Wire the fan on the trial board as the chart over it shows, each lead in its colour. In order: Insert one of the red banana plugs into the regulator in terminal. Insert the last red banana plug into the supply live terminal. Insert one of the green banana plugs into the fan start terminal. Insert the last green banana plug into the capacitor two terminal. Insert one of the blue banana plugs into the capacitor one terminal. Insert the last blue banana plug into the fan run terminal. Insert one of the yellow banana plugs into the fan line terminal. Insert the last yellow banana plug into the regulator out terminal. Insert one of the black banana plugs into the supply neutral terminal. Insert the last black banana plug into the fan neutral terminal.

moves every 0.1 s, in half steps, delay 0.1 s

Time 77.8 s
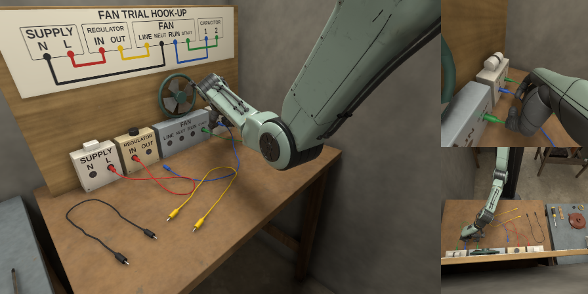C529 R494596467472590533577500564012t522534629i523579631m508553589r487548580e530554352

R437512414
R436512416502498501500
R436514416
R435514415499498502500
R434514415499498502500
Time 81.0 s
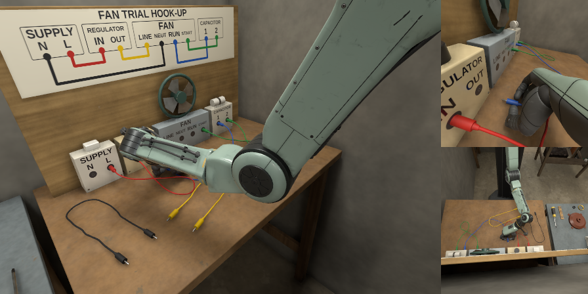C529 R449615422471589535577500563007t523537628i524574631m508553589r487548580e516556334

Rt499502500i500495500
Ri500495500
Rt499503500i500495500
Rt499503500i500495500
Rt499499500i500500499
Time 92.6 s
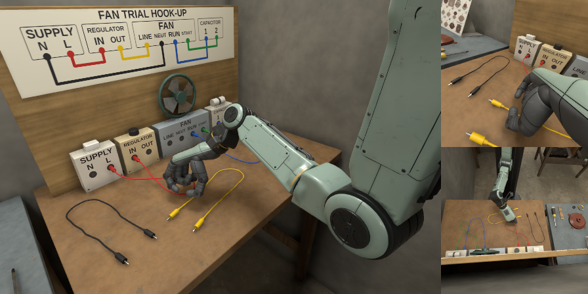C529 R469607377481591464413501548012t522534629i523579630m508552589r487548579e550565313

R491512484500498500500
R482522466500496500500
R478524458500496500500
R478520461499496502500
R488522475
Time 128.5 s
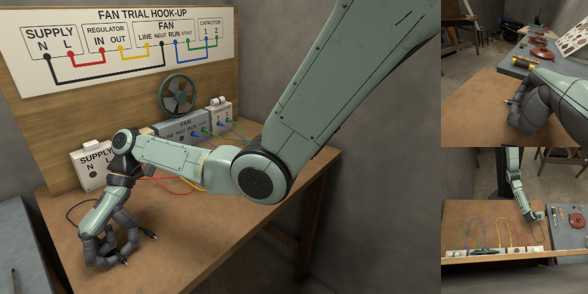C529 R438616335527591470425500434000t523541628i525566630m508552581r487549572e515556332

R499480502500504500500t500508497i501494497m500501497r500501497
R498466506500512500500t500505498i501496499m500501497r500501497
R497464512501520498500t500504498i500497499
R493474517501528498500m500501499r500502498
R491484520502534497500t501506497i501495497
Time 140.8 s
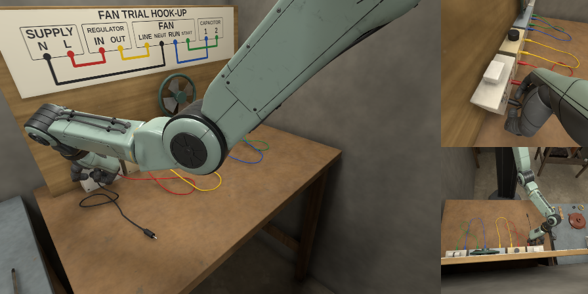C529 R400602394449585516574533559014t522531629i524576628m508554584r487550574e489540334

R509512508t500502500i498512503m500500503
R510510510i498511504m500499504r500500502
R512504508i498511504m500500502
R514498505i498510504m500500502
R520490492m500500501
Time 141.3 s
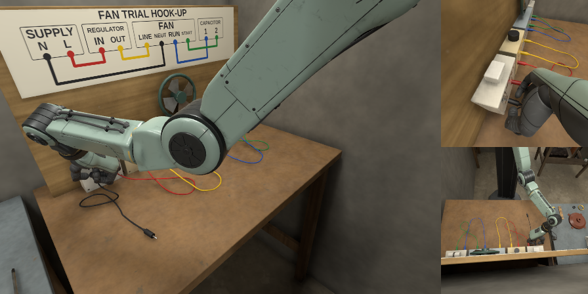C529 R400601394450585516574533558013t522534629i523580629m508552589r487549580e489540334

R526484479
R525484474i499503502
R518484476i500497501
R508490484i501492499
Ri502492498
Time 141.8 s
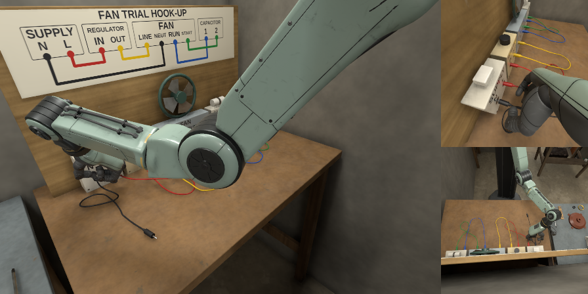C529 R406597390449585515574534558017t523534629i522588633m508553590r487549580e495546331

Ri501494498
hold
R502500501
hold
R499502502
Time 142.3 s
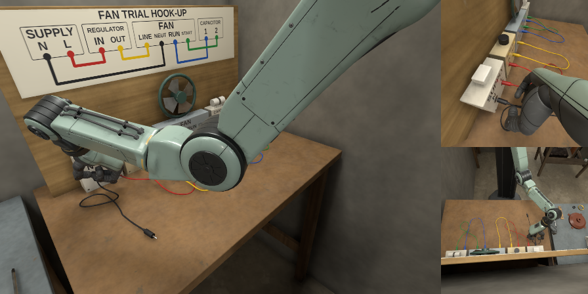C529 R406597389449585515574534558013t523534629i523579631m508553590r487549580e496546330

R494508508501498498500
R489514517503498495500
R485518522504498493500
R485520522504498493500
R489518517503498495500
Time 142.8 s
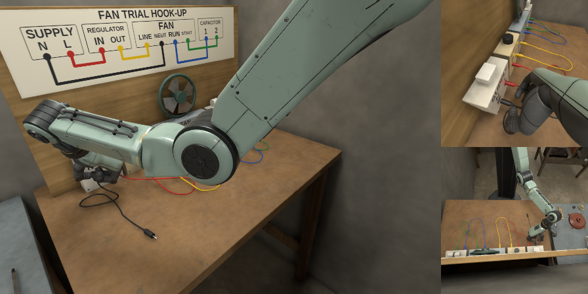C529 R404600392451586516574531560013t523534629i523579631m508553590r487549580e492543332

R492514512502500497500
R497512508501500498500
R499514504
Ri500498501
Rt500502500i501496501
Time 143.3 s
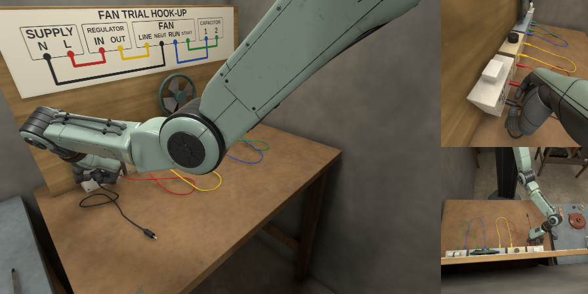C529 R402602394454587518575527561011t523534629i524576630m508553590r487549580e488540333

Rt500503500
Rt500504500i501496501
Rt500504500i500496501
Rt500504500i500496501
Ri500495500
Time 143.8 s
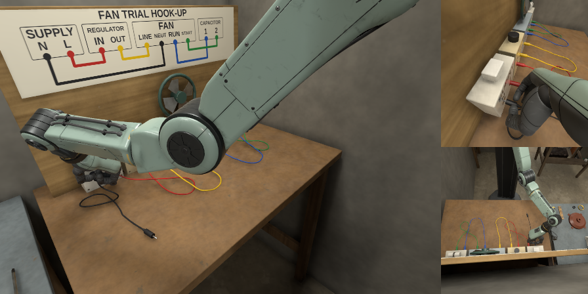C529 R402603394454587518575527561004t523538629i525569631m508553590r487549580e488540333

Rt500499500i501495500
Rt500505497i501495497m500500499r500500499
Rt502517491i503486490m500500496r500500497
Rt504527484i505479483r500500496
Rt504528483i506476481m500500496
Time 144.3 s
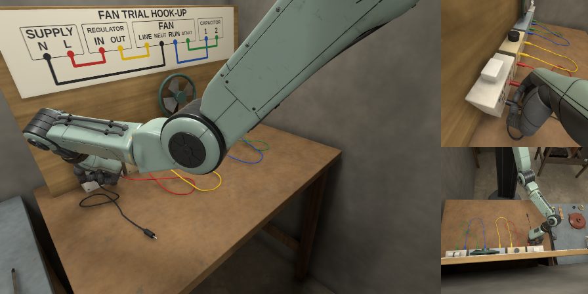C529 R402604395454587517574527561000t523540628i525565631m508553588r487549579e489540333

Rt504529482i506474480m500500496r500500497
Rm500500496r500500497
Rt504526484i506476482m500500496r500500497
Rt504529482i506474479m500500496r500500497
Rm500500496r500501497
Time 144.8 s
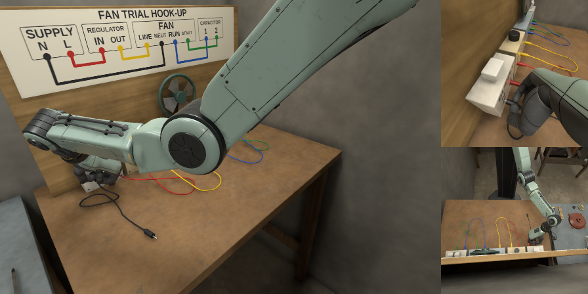C529 R402604394454587517574528561000t523541629i525565631m508553582r487549574e489540333

R500500500498502499500m500500497r500501497
R500498500497504498500t503525485i505476482m500500497r500501497
R498498503495504497500t503521488i505479485m500500497r500501497
R493498510t502517491i503483488m500501497r500501497
R491498513498500499500t502515492i503485490r500501497
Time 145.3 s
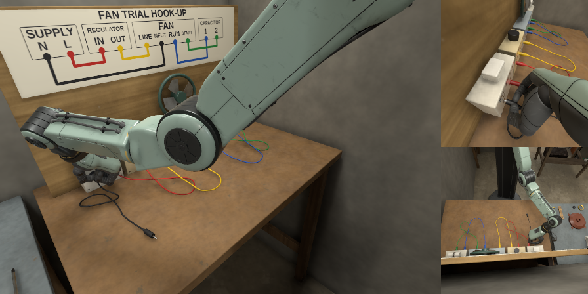C529 R402603394456588516576528559000t522541629i525565632m508553576r487550569e487538334

R489498517498496499500t503518491i504482488m500502499r499502498
R487498515498494499500t505520489i504480485m500501500r499501500
R489500517498492499500t506523487i505477483
R489500517497492501500t506526484i506476481r500500501
R489500517499494502500t506528482i506474479m500500501
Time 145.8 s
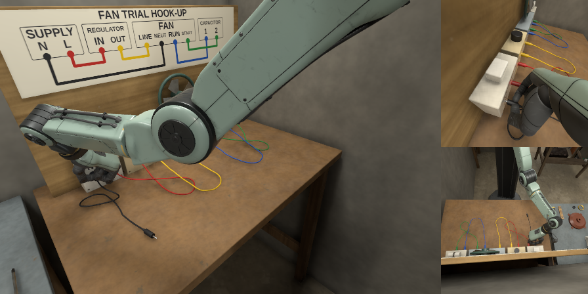C529 R402603395457589513575527561000t520541628i525565632m508555575r486552567e485536336

R489500517499494502500
hold
hold
R492502516499490502500
R493502517499486502500
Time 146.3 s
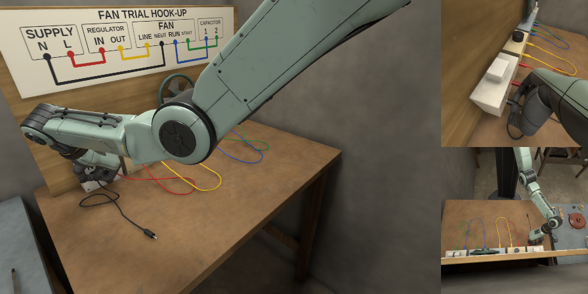C529 R402603395458590513574526562000t521542628i525566632m508555576r486552567e485537336

R493500517494494501500
R490500515491502499500
R489500512492510497500
R489500509497514501500
R489502509503512507500
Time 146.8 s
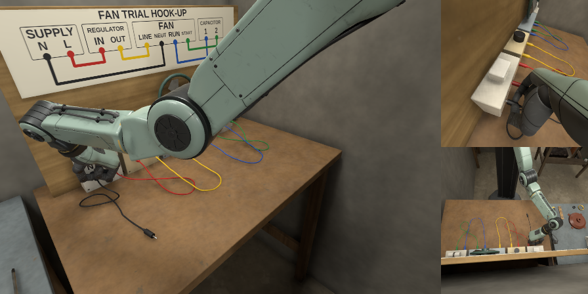C529 R402603395460591511576526560000t520542628i525566632m508555576r486552567e483534337

R492502509509506511500
R493502510512498511500
R494504513510490509500
R495502514504486505500
R497502515497486501500
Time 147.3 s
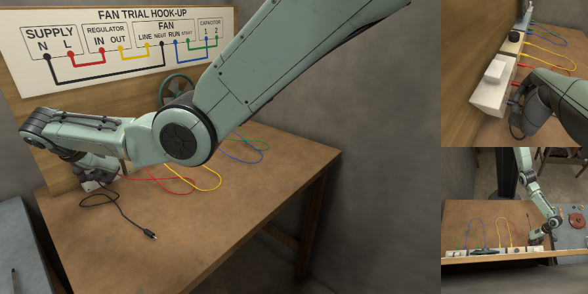C529 R401603395454587519576527560000t520542628i525566632m508555576r486552567e486538334

R495502514494492498500
R494502513494496498500
R494502513496496499500
hold
hold
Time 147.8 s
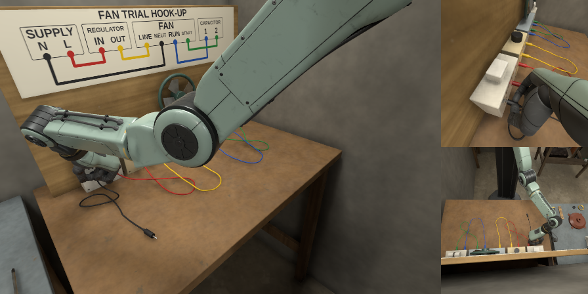C529 R401603395456589515574527561000t521542629i525565632m508555576r486552567e486537335

R500502507
R504502501t504522487i505479484
Rt501508496i501492495
R506504502t499500500i500501500
Rt500499500
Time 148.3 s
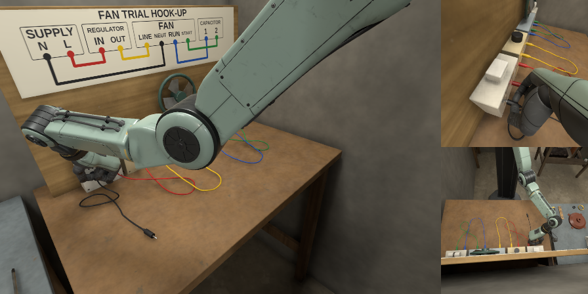C529 R402603395456589515574527562000t521542629i525565632m508555576r486552567e487538335

R503504502i500502500
Rt500499499
Rt499498499i499505500
Rt500494499i499511499m500499504r500498504
Rt500490501i498516499m500499507r501497507
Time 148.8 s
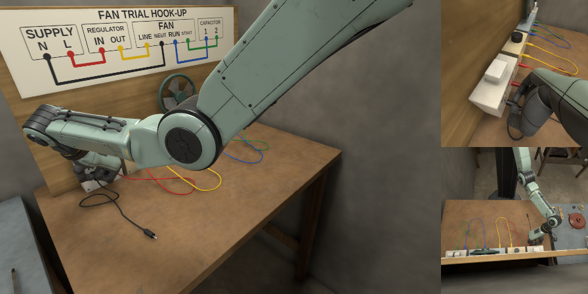C529 R402603395455588514573527562002t521539629i525566631m508555576r486552567e487539335

Rt501493500i498518499m500500507r501497508
Rt501498500i498516500m500500507r500499507
Rt501502500i498514501m500499506r500500505
Rt500503500i498513502m500499505r500500504
R509506511t500502500i498512503m500499504
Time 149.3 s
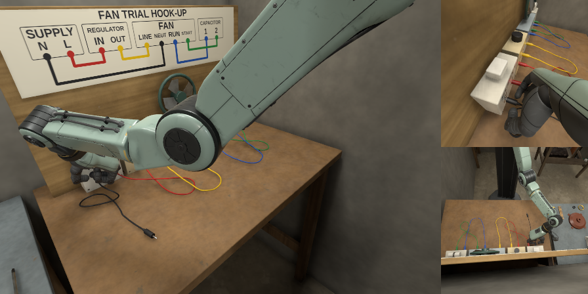C529 R401602394455588514573527563014t522532629i524577627m508553586r486549577e487539334

Ri498511504
R509502511i498511504
R509496508i498511504
R512486496
R511480483
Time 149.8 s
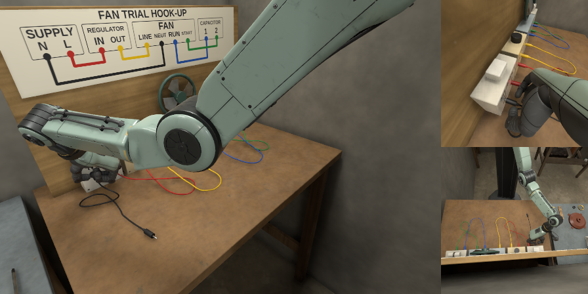C529 R402601394456588515574527562014t522534629i523581630m508552590r487549579e487539334

R508482477i499504502
R504482476i500495500
R502490482i501491499
Ri501491498
hold
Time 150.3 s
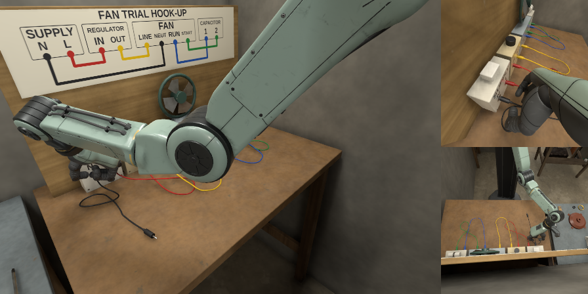C529 R404597389455588514573528562015t522534629i522584632m508552590r487549579e491543331

hold
hold
R499506509502502501500
R496516517
R493520522502502501500
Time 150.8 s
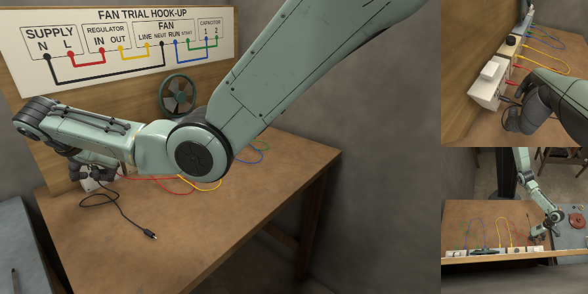C529 R404597390455588514573528562013t522534629i523579631m508552590r487549579e491542331

R492520523503504502500
R495518518
R498514511
R501512506
R501514506
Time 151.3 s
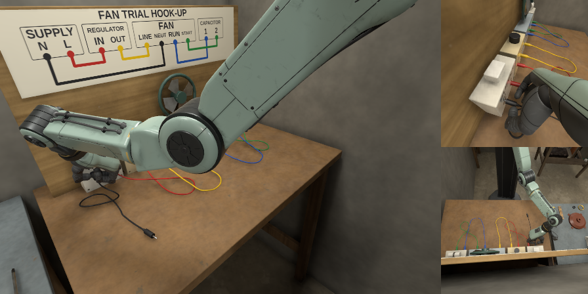C529 R402602394454587517574527561012t522534629i523577630m508552590r487549579e488539334

R499514504499500502500t500498500i500499501
Rt500501500i500496501
hold
Rt500504500i500496501
Rt500505500i500496501
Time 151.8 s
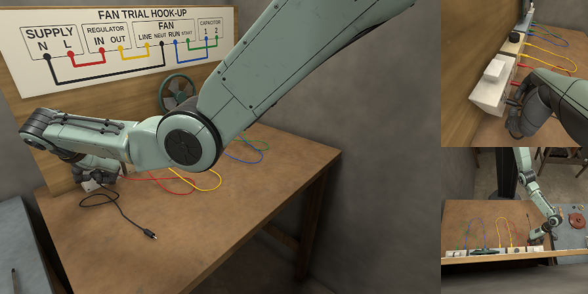C529 R402603395455587518575526561009t522534629i524572630m508552590r487549579e487539334

Ri500496500
Rt500504500i501495500
Rt500503500i500499500
Rt500499500
Rt501510495i502491494m500500498r500500499
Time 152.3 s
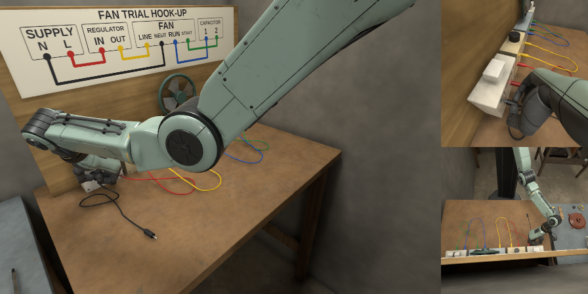C529 R402603395454587518575527561001t522539629i525567631m508552590r487549579e488539334

Rt503520488i504481487m500499496r500500496
Rt504527483i506475482
Rt504526484m500500496r500500496
Rt504528484i506474481m500500496r500500497
Rm500500496r500500497
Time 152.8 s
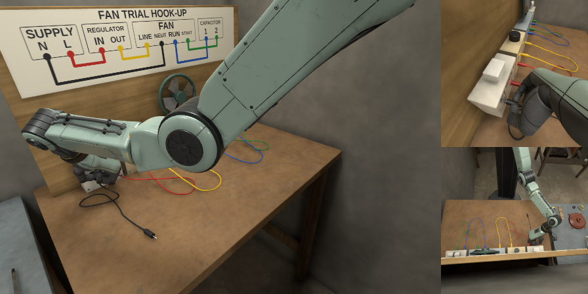C529 R402603395454587517575527561000t522541628i525566631m508552585r487549575e488539334

Rm500500496r500500497
Rt504527483m500500496r500501497
hold
R501502498500504500500i506474479m500500497r500501497
R502502497500508500500
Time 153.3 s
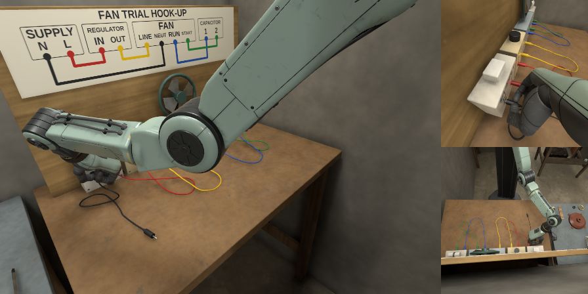C529 R402603395454587517575528561000t522542629i525566631m508552579r487550571e488540334

R497502501m500501498r500501498
R493502507498502499500
R489500512498498499500m500502499r499502499
R487500515498494499500
R487500515498492499500
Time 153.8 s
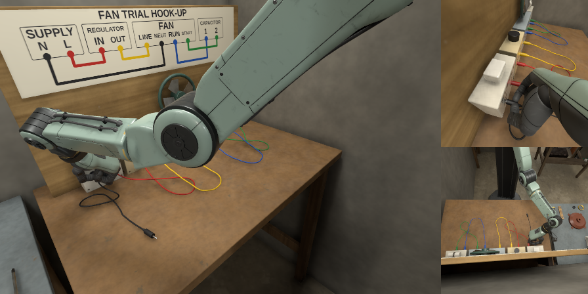C529 R401603395455588517576527559000t521542628i525566631m508553576r486551568e486537335

R489500517497492501500
hold
R489502517499494502500
hold
hold
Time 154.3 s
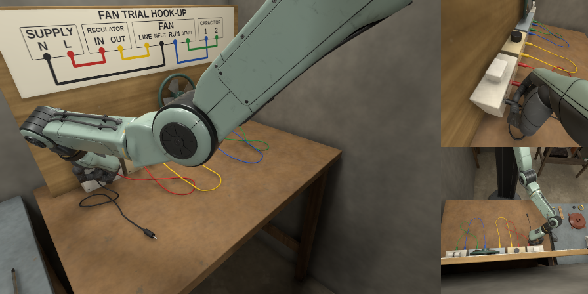C529 R401603395456588516575527561000t522542628i525566631m508554576r486552568e486537335

hold
R490502518499488502500
R491502520497484501500
R489502519493490500500
R486502517491500499500
R485500514493508500500
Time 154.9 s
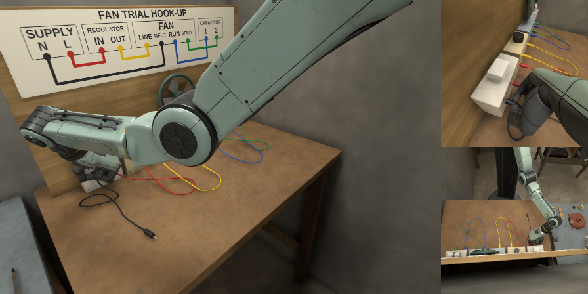C529 R401603395457589514574525562000t522542629i525565632m508554576r486552568e485536336

R485500512496512502500
R486502510503510507500
R488504511509504511500
R489504512511496512500
R493506514509488511500
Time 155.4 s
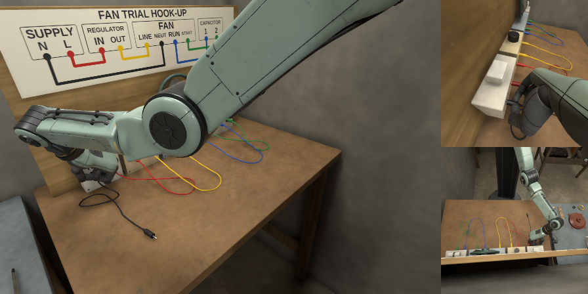C529 R401603396457588520579526555000t520542628i525566632m508554576r486552568e483534336

R492504516504486505500
R492504516497486501500
R492504516493490500500
R490502515493494500500
hold
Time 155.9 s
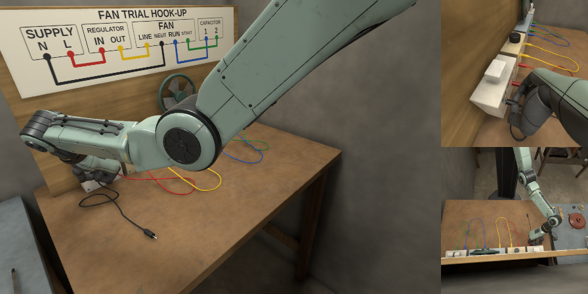C529 R401603396454587520575526561000t521542629i525565632m508554576r486552568e486538334

hold
R497504508
R503504502t504521487i505479485
R504504501t501508497i502492496
R504504501t499500500i500501500
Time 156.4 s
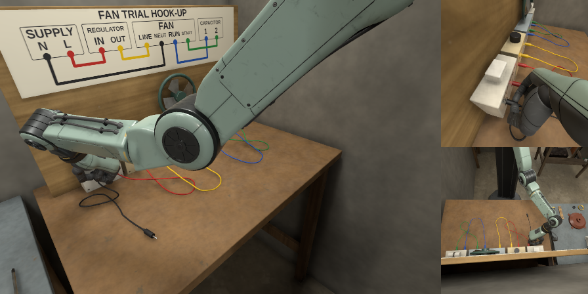C529 R401603396454587519575526561000t522542629i525565632m508554576r486552568e487539334

Rt499499500
hold
Rt500499499i500502499
Rt500497499i500504499
Rt500494499i499510499m500499504r500498503
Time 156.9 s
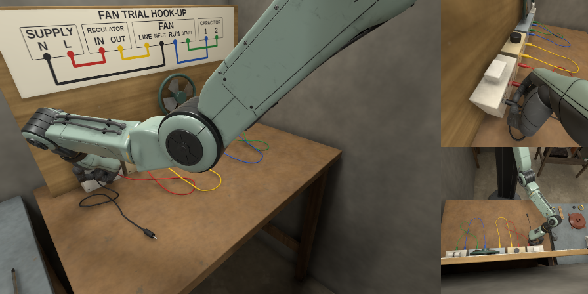C529 R401603395454587518574527562001t522540629i525566632m508554576r486552568e488539334

Rt500491500i498516499m500500507r501497507
Rt501494500i498517499m500500507r501497508
Rt501498501i498516500m499500507r501498507
Rt501502500i498514501m499499506r500500505
Rt500502500m500499505
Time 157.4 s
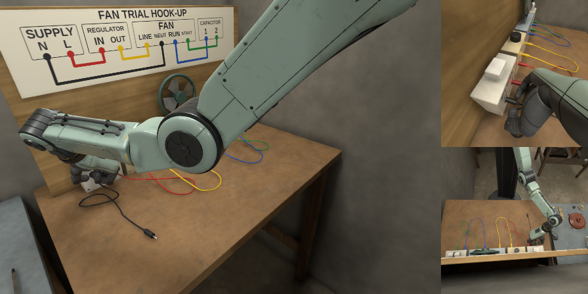C529 R401603394454587518574527562014t522531628i524576628m508553584r487548576e488539333

R509506511i498512503m500500502r500500502
Rt500497500i498515503m500500502
R514500507m500500501
R519492501497498501500i498515503
R527482492497490501500i498513503
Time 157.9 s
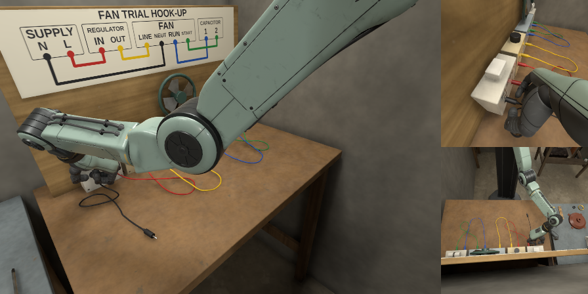C529 R401602394454587518574526562017t522531628i523582628m508553589r487548579e488540333

R532474481497482501500i498511503
R531480475500472500500i499505502
R524486478503466499500i501492500
R519494479503462499500i502489499
R516498484501462498500i502490498
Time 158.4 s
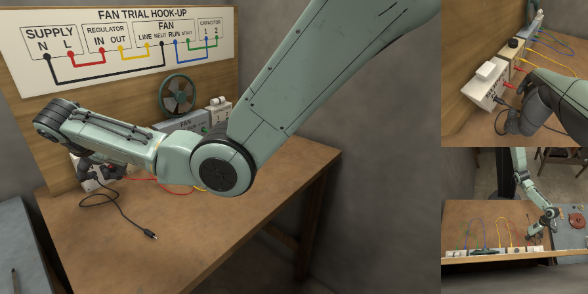C529 R409597389453588509561525575023t523530628i521592632m508553590r487548579e500549329

R518500488501462498500i501495499
R518500488503462499500
R518502488503464499500
R517502490503464499500
R517502490503464499500
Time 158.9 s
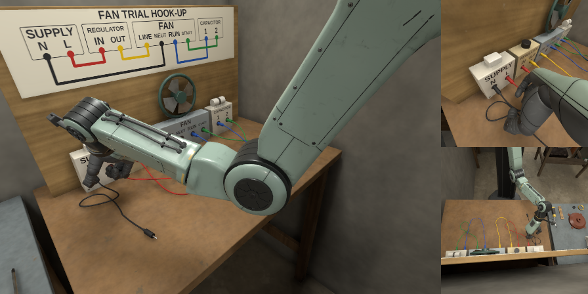C529 R413597384454588494531523592018t523530628i523582630m508553590r487548579e513556326

R515504488504464501500
R515504488504464501500
R517502490503464499500
R517502490503464499500
R514504490503464502500
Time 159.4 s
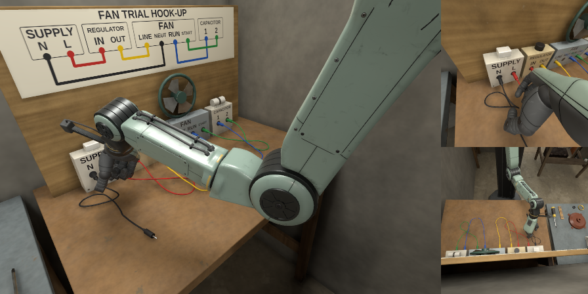C529 R418597380459589481497519598018t523530628i523582630m508553590r487548579e523560325

R512504489502462501500
R514504490503464499500
R514504490503464502500
R515504488503464502500
R515502488503464502500
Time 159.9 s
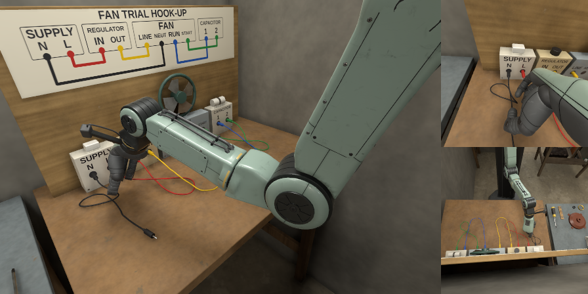C529 R422598377467590471462516591018t523530628i523582630m508553590r487548579e529561324

R514504490502462501500
R514504490502462501500
R514502490503464502500
R514504490503464502500
R512504489501464503500
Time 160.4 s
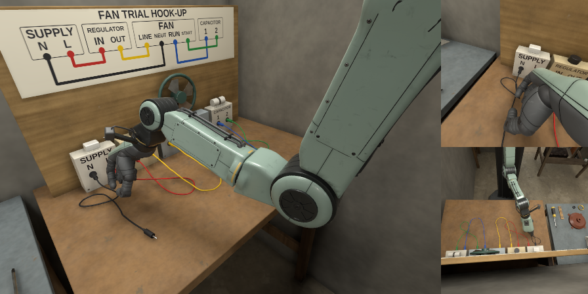C529 R426599374477590463433513573018t523530628i523582630m508553590r487548579e531562325

R513504487501464503500
R514504490502464501500
R512504489502462501500
R512502489501462503500
R513502487501464503500
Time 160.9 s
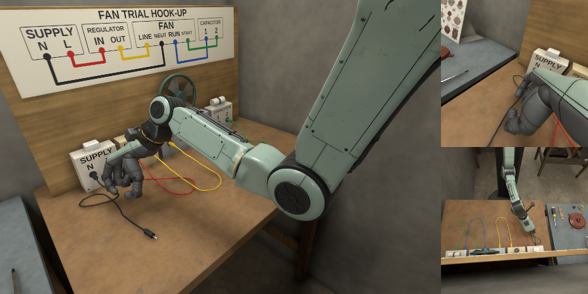C529 R431601370490591459411510545018t523530628i523582630m508553590r487548579e530561329

R515504488501464503500
R515504488501464503500
R512502489499464504500
R512504489499464504500
R513504487501464503500
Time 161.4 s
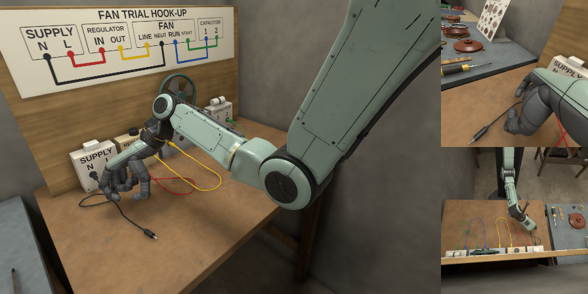C529 R435601367501591459401506511018t523530628i523582630m508553590r487548579e527559333

R513502487501462503500
R513504487499462502500
R513504487499464502500
R515504486498464503500
R513504487498464503500
